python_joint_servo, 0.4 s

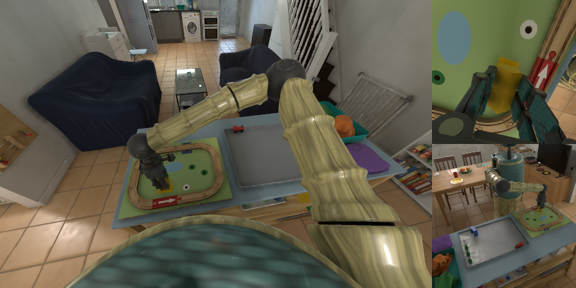R joints 104 -3 75 114 -84 -70 9, 420 273 83, 1 1 -100, -96 -28 -1, 34. Torso joints 573. Base. Camera 129 8 661, 68 6 -73, 9 -100 0
arm.servo_j([1.807, -0.058, 1.309, 1.995, -1.475, -1.221, 0.150])
arm.gripper.move(0.034)
torso.move(0.573)
base.move(0.000, 0.000, 0.000)

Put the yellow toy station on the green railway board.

arm.servo_j([1.803, -0.069, 1.298, 1.990, -1.482, -1.212, 0.164])
arm.gripper.move(0.000)
